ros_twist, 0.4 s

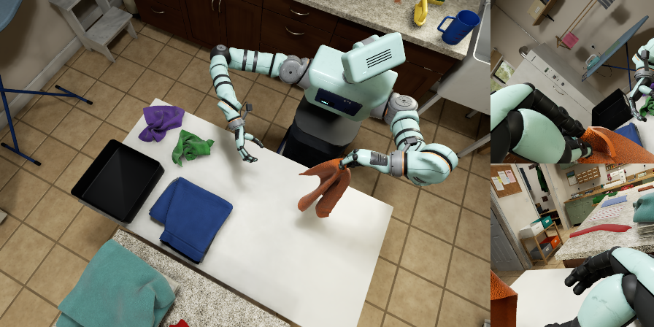R 523 -192 1080, -1 90 -43, 100 1 0, 46, tips 13 10 104, 18 68 106, 3 69 105. L 544 71 1311, 11 -41 -91, -24 88 -42, 0, tips 13 -30 104, 18 -42 105, 1 -43 104. Base. Camera 923 -51 2014, -34 -16 -93, -45 89 1

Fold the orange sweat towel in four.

right_twist: {linear: {x: 0.003, y: 0.001, z: 0.001}, angular: {x: 0.00, y: 0.00, z: -0.01}}
right_gripper: {position: 0.045}
right_thumb: {thumb_x: 0.000, thumb_y: 0.000, thumb_z: 0.000}
right_index: {index_x: 0.000, index_y: 0.000, index_z: 0.000}
right_middle: {middle_x: 0.000, middle_y: 0.000, middle_z: 0.000}
left_twist: {linear: {x: 0.000, y: 0.001, z: 0.003}, angular: {x: -0.01, y: -0.01, z: 0.00}}
left_gripper: {position: 0.000}
left_thumb: {thumb_x: 0.000, thumb_y: 0.000, thumb_z: 0.000}
left_index: {index_x: 0.000, index_y: 0.000, index_z: 0.000}
left_middle: {middle_x: 0.000, middle_y: 0.000, middle_z: 0.000}
cmd_vel: {linear: {x: 0.000, y: 0.000}, angular: {z: 0.000}}
